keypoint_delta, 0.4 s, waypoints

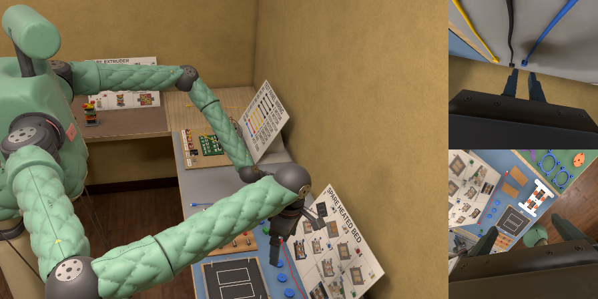R 165 813 756, 0 100 0, -49 0 -87, 110. L 292 1208 1444, 81 58 13, -16 0 99, 22. Base. Camera 1246, 1 56 83, 100 -2 0

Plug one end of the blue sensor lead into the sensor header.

R500500500 L514524503501500497500500497 B500500500
